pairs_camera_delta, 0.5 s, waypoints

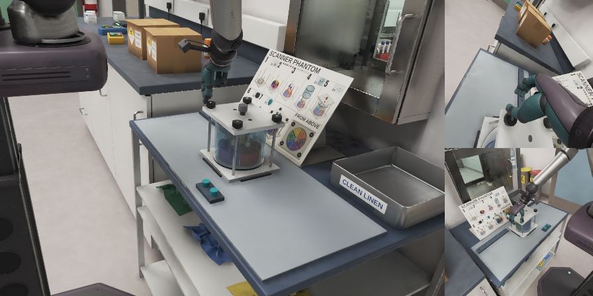R -41 -153 1098, -9 87 48, -18 -49 85, 31, tips 28 27 124, 24 73 125, 6 73 126, -10 40 66, -21 39 59. Base. Camera 1317, 6 -89 -44

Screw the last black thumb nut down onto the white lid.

position x=+8 y=+14 z=-22 rotation rx=+0.3 ry=+0.0 rz=-0.6 grip=+7 thumb thumb_x=-21 thumb_y=-8 thumb_z=+0 index index_x=+0 index_y=+0 index_z=+0 middle middle_x=+0 middle_y=+0 middle_z=+0 ring ring_x=+0 ring_y=+0 ring_z=+0 little little_x=+0 little_y=+0 little_z=-1 | base forward=+1 left=+0 turn_left=-0.1
